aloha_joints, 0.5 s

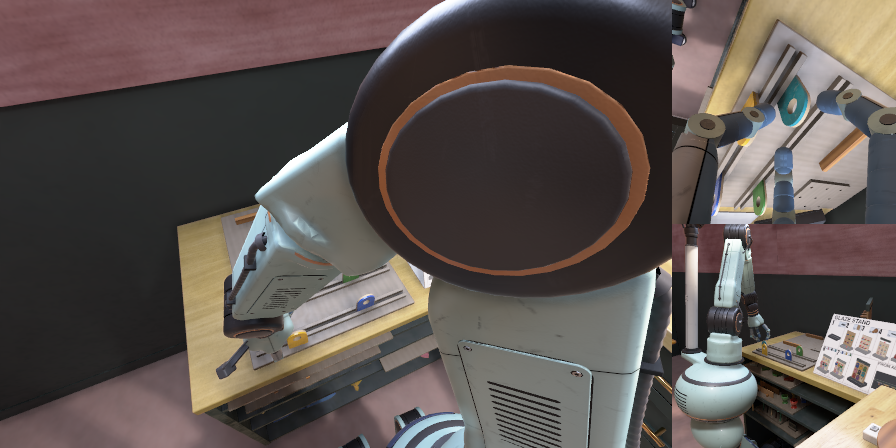R joints -39 13 134 -43 20 76, 308 213 97, 24 0 -97, 97 2 24, 47, tips 0 -17 147, 34 19 147, -34 19 147. Torso joints 270. Base. Camera 45 180 697, 61 -25 -75, -38 -92 0
[-0.673, 0.231, 2.343, -0.745, 0.348, 1.326, 0.33, 0.000, -0.017, 0.147, 0.034, 0.019, 0.147, -0.034, 0.019, 0.147, 0.270, 0.000, 0.000, 0.000]

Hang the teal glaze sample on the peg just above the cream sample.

[-0.656, 0.303, 2.344, -0.903, 0.291, 1.477, 0.34, 0.000, -0.017, 0.147, 0.034, 0.019, 0.148, -0.034, 0.018, 0.148, 0.270, 0.000, 0.000, 0.000]
